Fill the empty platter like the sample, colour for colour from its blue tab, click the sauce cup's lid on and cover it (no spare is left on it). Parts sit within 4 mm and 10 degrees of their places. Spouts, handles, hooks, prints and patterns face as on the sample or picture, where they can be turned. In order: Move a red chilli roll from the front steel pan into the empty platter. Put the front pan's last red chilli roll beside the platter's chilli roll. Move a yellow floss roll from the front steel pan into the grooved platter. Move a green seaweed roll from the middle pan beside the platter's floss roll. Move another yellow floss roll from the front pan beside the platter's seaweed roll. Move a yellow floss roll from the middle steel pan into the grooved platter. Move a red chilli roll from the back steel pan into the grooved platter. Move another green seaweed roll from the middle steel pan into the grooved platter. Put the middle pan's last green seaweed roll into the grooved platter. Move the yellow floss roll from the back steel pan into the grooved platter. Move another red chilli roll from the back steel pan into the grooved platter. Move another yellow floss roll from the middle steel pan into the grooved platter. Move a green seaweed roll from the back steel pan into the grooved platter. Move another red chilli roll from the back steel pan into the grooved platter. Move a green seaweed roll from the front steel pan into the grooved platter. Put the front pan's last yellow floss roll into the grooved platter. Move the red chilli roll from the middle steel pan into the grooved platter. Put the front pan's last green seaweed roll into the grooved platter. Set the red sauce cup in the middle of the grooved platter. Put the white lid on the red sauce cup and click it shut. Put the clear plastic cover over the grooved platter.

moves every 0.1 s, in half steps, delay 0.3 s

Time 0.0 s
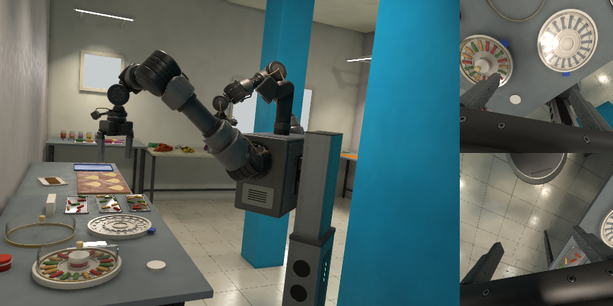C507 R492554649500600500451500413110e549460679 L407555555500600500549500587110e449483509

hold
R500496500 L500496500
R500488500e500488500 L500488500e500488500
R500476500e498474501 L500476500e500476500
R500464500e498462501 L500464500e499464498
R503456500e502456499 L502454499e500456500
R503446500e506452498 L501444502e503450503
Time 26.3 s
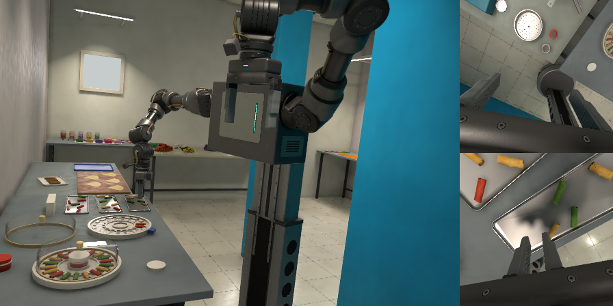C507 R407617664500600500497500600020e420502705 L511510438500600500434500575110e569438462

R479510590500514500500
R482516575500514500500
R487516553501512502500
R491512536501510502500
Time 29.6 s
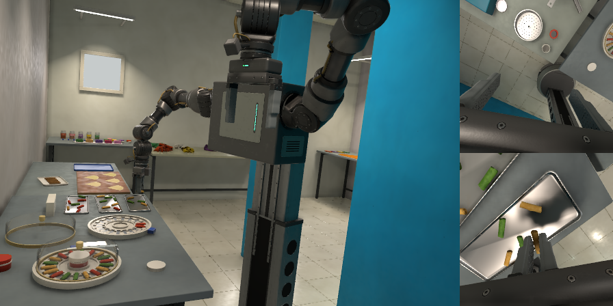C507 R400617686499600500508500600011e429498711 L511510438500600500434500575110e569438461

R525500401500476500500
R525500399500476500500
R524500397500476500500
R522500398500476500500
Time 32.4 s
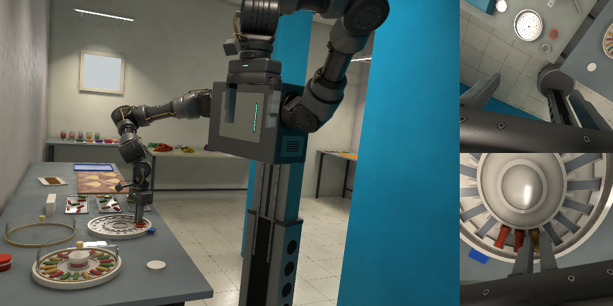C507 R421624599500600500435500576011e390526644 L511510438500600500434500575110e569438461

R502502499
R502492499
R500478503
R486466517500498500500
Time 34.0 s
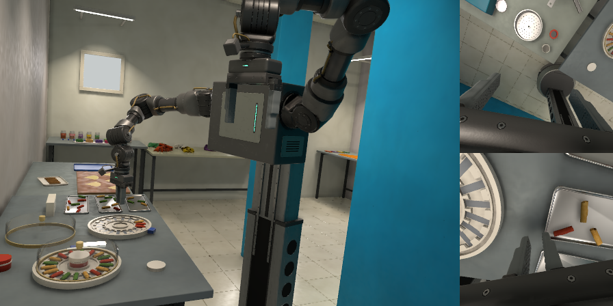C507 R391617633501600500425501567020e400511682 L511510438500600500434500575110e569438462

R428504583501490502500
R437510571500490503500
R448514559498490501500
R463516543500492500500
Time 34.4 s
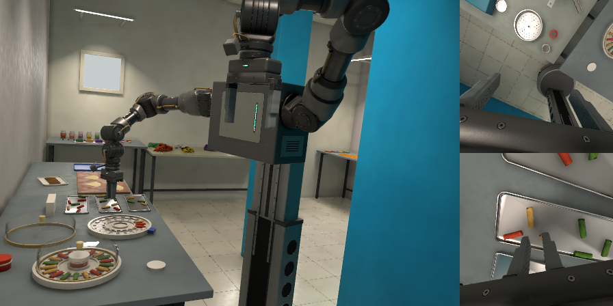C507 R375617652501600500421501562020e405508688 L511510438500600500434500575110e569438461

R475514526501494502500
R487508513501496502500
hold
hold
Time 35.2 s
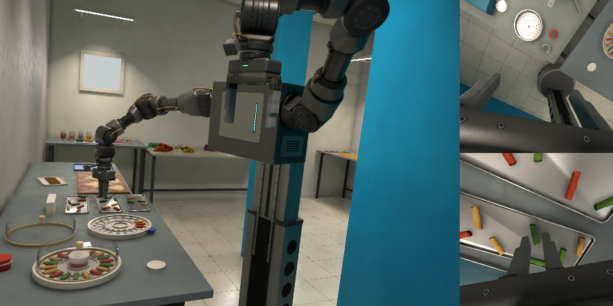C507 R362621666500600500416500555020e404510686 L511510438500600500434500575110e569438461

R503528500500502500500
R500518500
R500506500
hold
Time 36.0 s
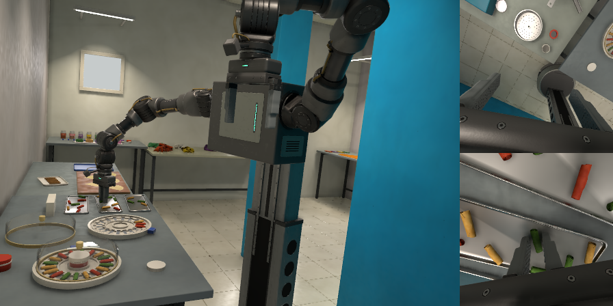C507 R362627666500600500418500557020e402514684 L511510438500600500434500575110e569438461

R500498500
R500486500
R503472497
R513458487
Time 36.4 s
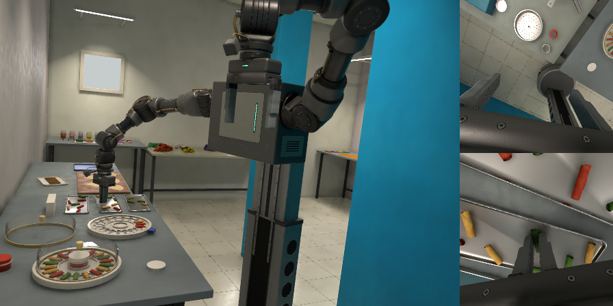C507 R362627666500600500418500557010e402514684 L511510438500600500434500575110e569438461

R525452471
R543462449500498500500
R559480430500496500500
R569492420502496499500
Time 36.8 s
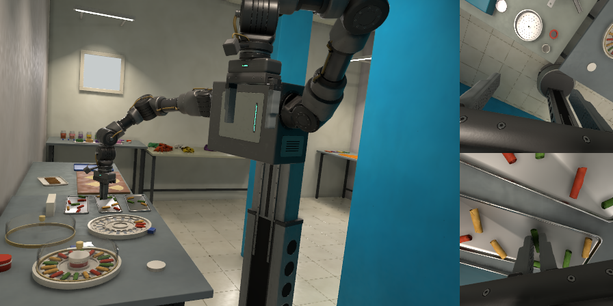C507 R363622665500600500418500557010e404511687 L511510438500600500434500575110e569438461

R569498420502496499500e487498485
R567500421
R569500417499498498500
R570500419499496498500
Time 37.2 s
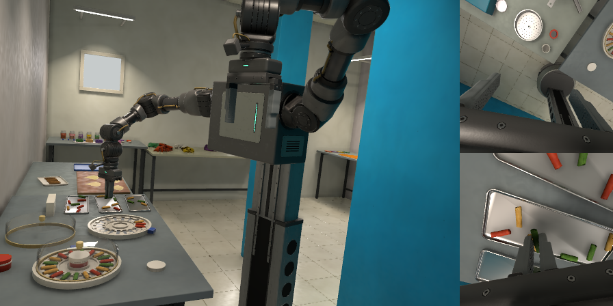C507 R375617651500600500417500556010e405509688 L511510438500600500434500575110e569438461

R567500421500496500500
R570502421500496500500
R567502421
R567502418500498500500e466520424
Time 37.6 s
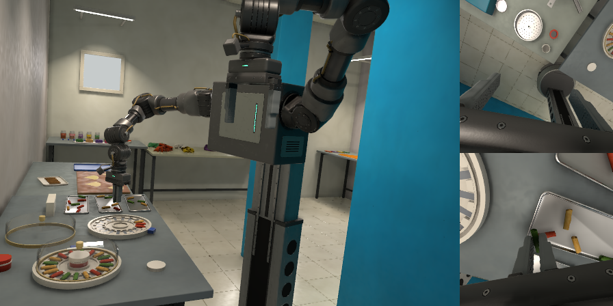C507 R389617635500600500416500554010e401510682 L511510438500600500434500575110e568438462

R566504422500496500500e468522415
R561508429e474526415
R551512442e482526424
R537514457499498498500
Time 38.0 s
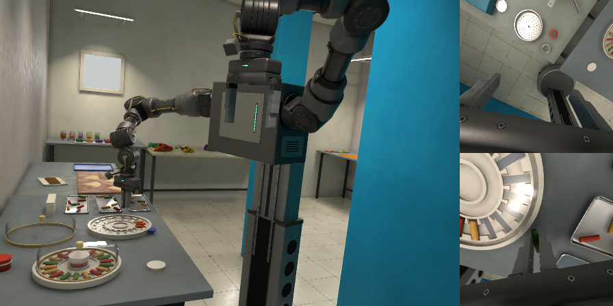C507 R403617618500600500415500552010e394515669 L511510438500600500434500575110e568438462

R525510471499496498500
R514506486
hold
hold
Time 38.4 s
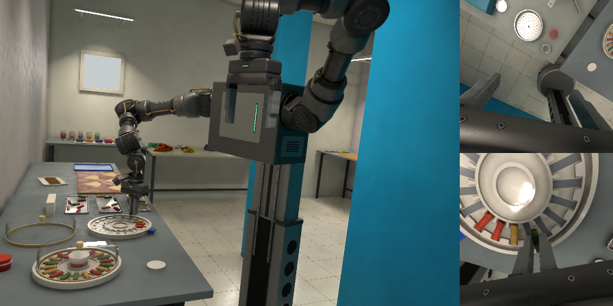C507 R414619605500600500414500550010e390520653 L511511438500600500434500575110e568438462

hold
R500510500
R500520500
R500522500
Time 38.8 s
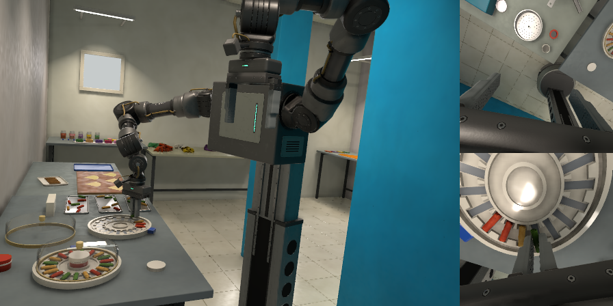C507 R416620603500600500413500549010e390521651 L511510438500600500434500575110e568438462

R498518501
R500512500
R500508500501500502504
hold
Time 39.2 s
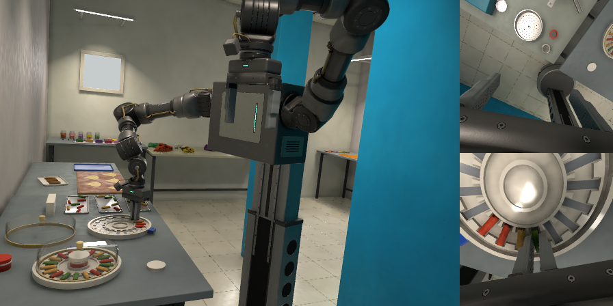C507 R416624603500600500413500549010e390523651 L511510438500600500434500575110e568438462

R500502500500500500500
R500500500
R500496500
R500486500
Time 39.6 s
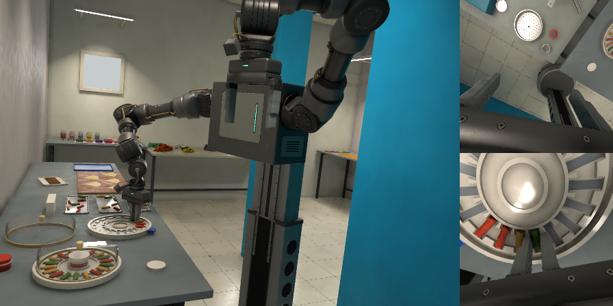C507 R416625603500600500413500549014e390524650 L511510438500600500434500575110e568438462

R498474504
R492464522
R486462546500502500500
R479474572
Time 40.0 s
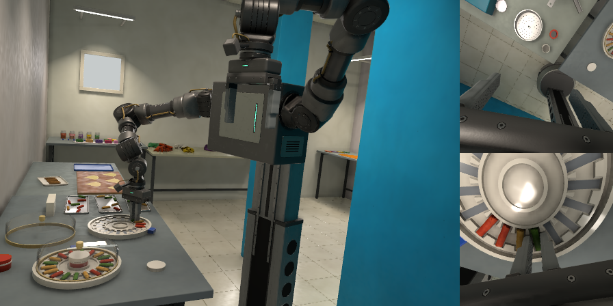C507 R416623604500600500413500549014e390524650 L511510438500600500434500575110e568438462

R473488590500502500506
R471498597
R468500599
R468500596500502500500
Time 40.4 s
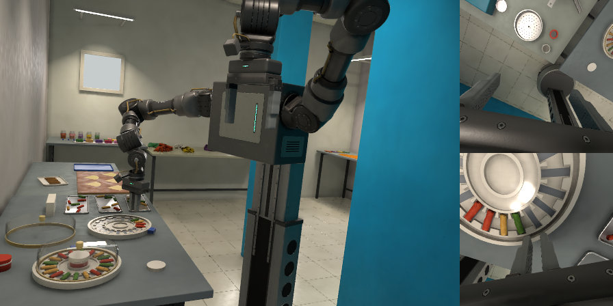C507 R412617614500600500413500550014e392518662 L511511438500600500434500575110e569438462

R470500595
R471498597500502500500
R469498598
R468500596500502500500
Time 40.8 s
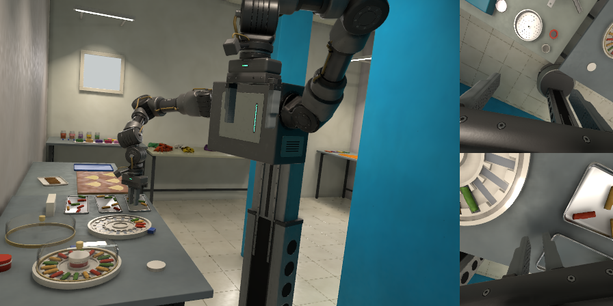C507 R405617635500600500414500551020e401512683 L511510438500600500434500575110e569438462

R468500596
R470500595
R469500598500502500500
R470502595
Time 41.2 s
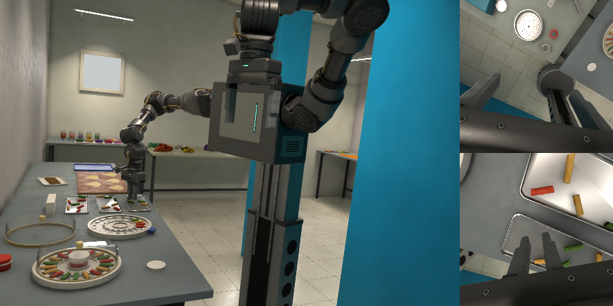C507 R399617655500600500415500552020e412506697 L511510438500600500434500575110e569438462

R470504595e530490524 Le499500498
R472510585501502502500
R475516573
R483518555
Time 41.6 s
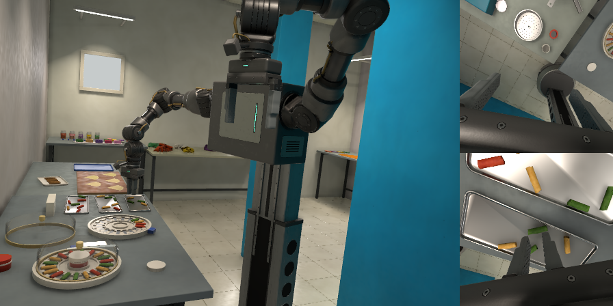C507 R393617676501600500415501553020e420502705 L511510438500600500434500575110e569438462

R488512533
R494506515
R499502506500502500500
hold
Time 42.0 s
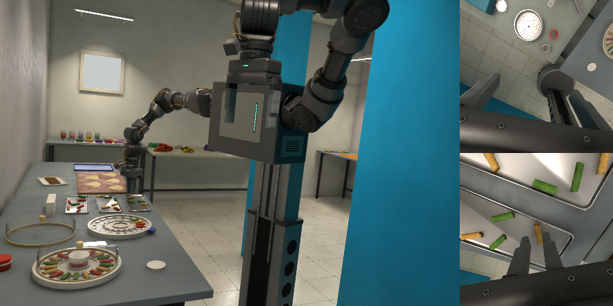C507 R388620689500600500416500554020e422501707 L511510438500600500434500575110e569438461

hold
R503514497500504500500
R505526493500508500500
R503532495
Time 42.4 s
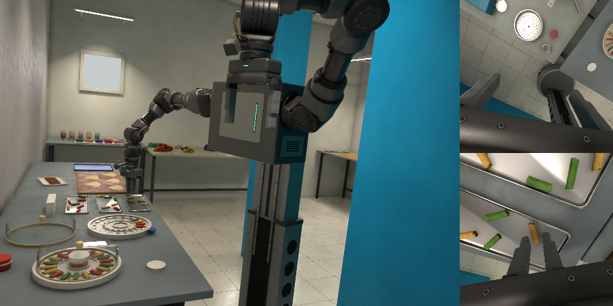C507 R387621691500600500416500554020e422502706 L511510438500600500434500575110e569438461

R502528499
R501516502
hold
hold
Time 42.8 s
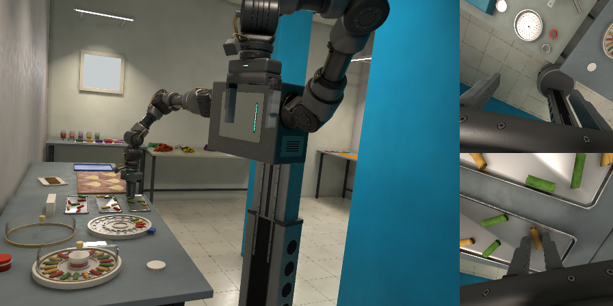C507 R388626690500600500418500557020e419503704 L511510438500600500434500575110e569438461

R500498500500500500490
R499500498
hold
hold
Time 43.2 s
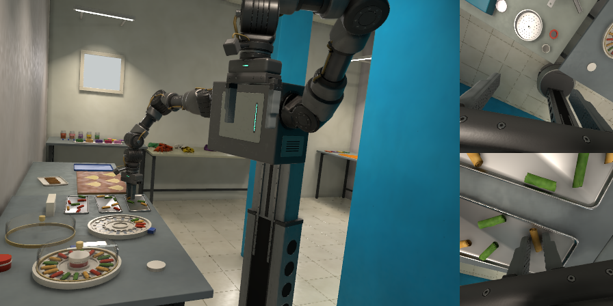C507 R388627690500600500418500557020e418504703 L511510438500600500434500575110e569438461

R500498500
R500486500
R500472497
R504460483500496500500
R511454463500492500500
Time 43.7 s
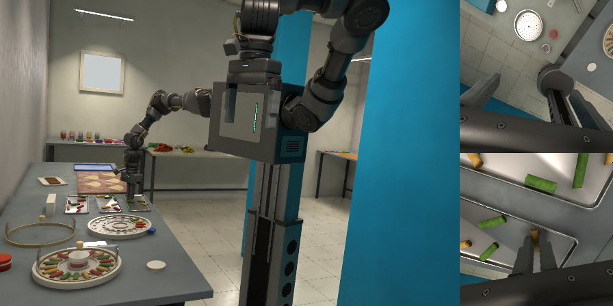C507 R388627690500600500418500557011e418504703 L511510438500600500434500575110e569438461

R518462431500488500500
R523478406500488500500
R526492390500486500500
R527500389500486500500
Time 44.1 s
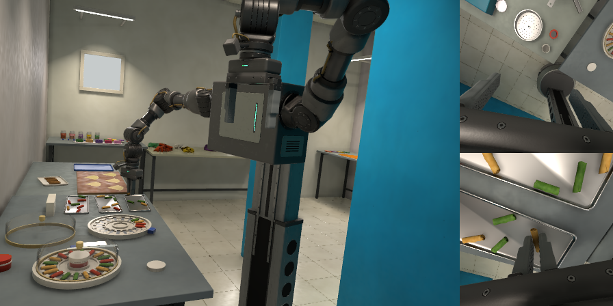C507 R389620686500600500416500555011e422501706 L511510438500600500434500575110e568438461

R529502390500486500500
R529500390500486500500
R527500392499486498500
R527500389499486498500e443526431
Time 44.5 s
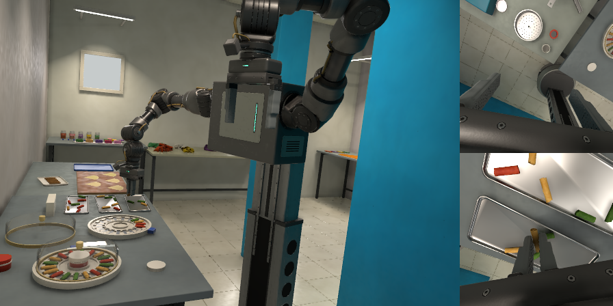C507 R394617665499600500411499546011e417503702 L511510438500600500434500575110e569438461

R527500389500484500500e440526418
R526500390500484500500
R529502390500486500500
R528504393500486500500
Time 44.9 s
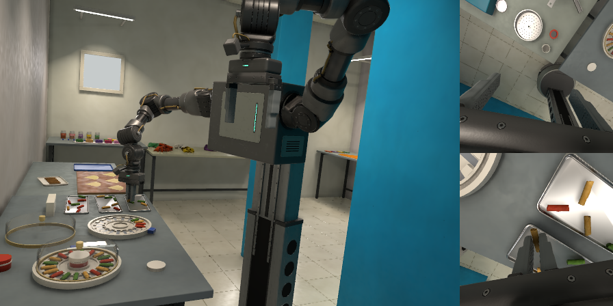C507 R400617642500600500407500537011e406509690 L511510438500600500434500575110e569438461

R524508407500486500500
R519514422500486500500
R514514444500488500500
R509510464499490498500
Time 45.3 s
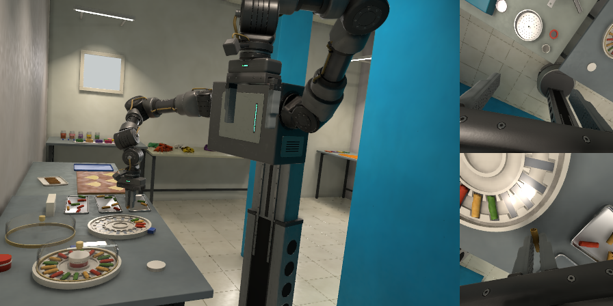C507 R406617619499600500404499527011e395515670 L511510438500600500434500575110e568438461

R504506483499494498500
hold
hold
hold
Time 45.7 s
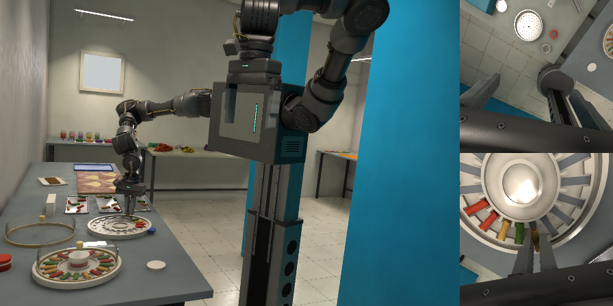C507 R409620606500600500402500518011e391520656 L511511438500600500434500575110e568438461

hold
R500508500
R500518500e500504490
R501522502
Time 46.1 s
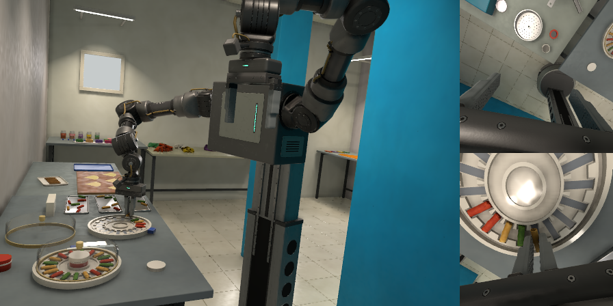C507 R409620606500600500401500517011e391520656 L511510438500600500434500575110e568439461

R498518501
R500514500
R500508500500500500504
hold
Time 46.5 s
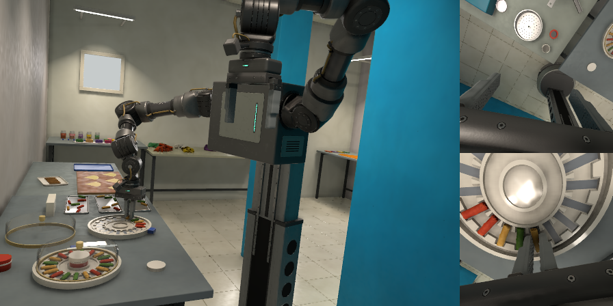C507 R409624606500600500401500517011e391521654 L511510438500600500434500575110e569438461

hold
hold
R500498500
R500486500
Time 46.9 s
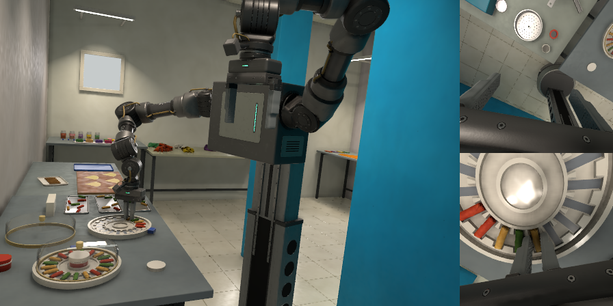C507 R409625606500600500401500517015e391522654 L511510438500600500434500575110e569438461

R500474503
R490464519500504500500
R476462540500506500500
R463474565500510500500
R454488582500512500505
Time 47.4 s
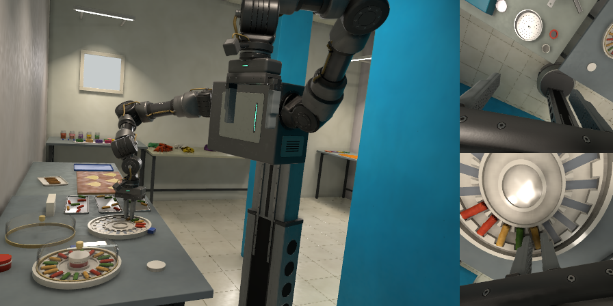C507 R409623606500600500401500517015e391520655 L511510438500600500434500575110e569438461

R447496590500512500500
R447500590500510500500
R446500589500512500500
R448500587501512502500
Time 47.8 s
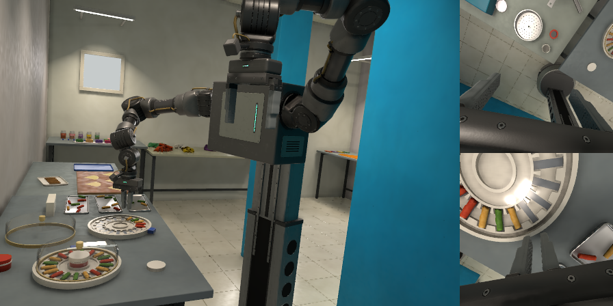C507 R404617616500600500403500522015e395515670 L511511438500600500434500575110e569438461

R446502589501512502500
R449504589500512500500
R454510579500512500500
R461516566500512500500
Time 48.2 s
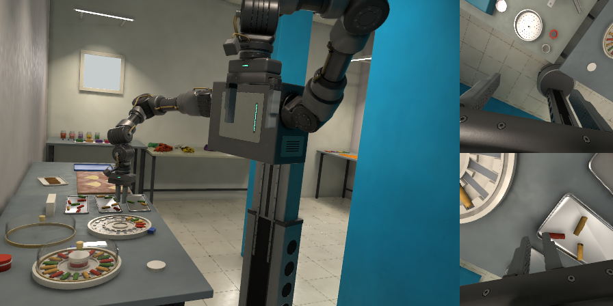C507 R391617637500600500405500532020e402510685 L511510438500600500434500575110e569438461

R471516547501510502500
R481512531501508502500
R492508515
R497502505500502500500
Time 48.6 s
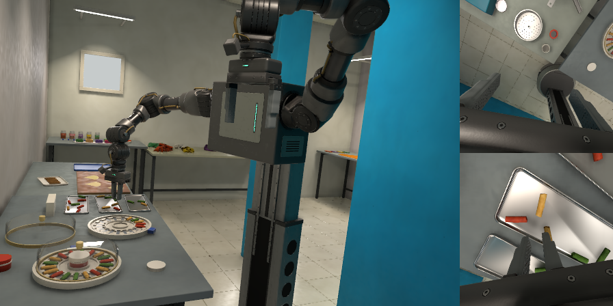C507 R381619653500600500408500540020e407508691 L511510438500600500434500575110e569438461

hold
hold
R501512494
R501522492500498500500
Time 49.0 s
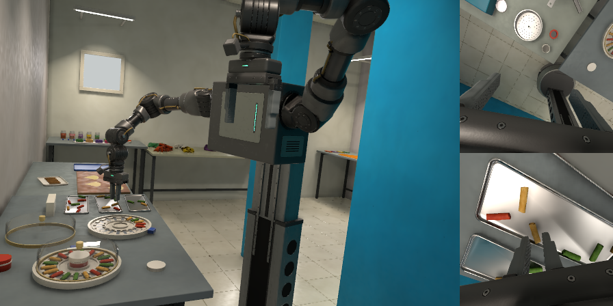C507 R378621658500600500410500543020e407509692 L511510438500600500434500575110e569438461

R501522494
R500516497
R500516500
R500518500
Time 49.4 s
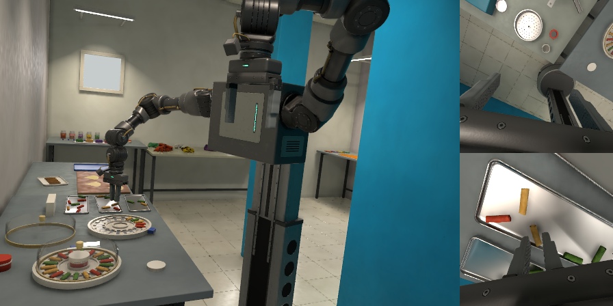C507 R379623657500600500410500543020e407510690 L511510438500600500434500575110e569438461

R500514500
hold
hold
R500498500500500500491
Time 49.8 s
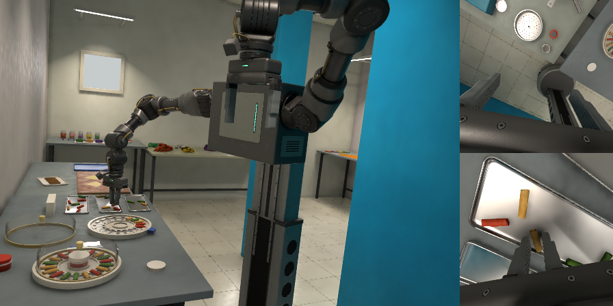C507 R378626657500600500409500542020e405512689 L511510438500600500434500575110e569438461

hold
hold
hold
R500498500
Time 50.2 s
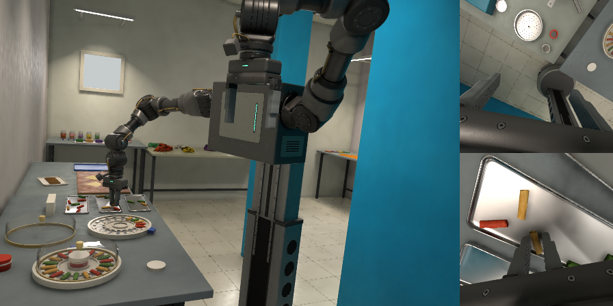C507 R378627657500600500409500542015e405512688 L511510438500600500434500575110e569438461

R500486500
R502472496500498500500
R509458482500492500500
R516452466500486500500
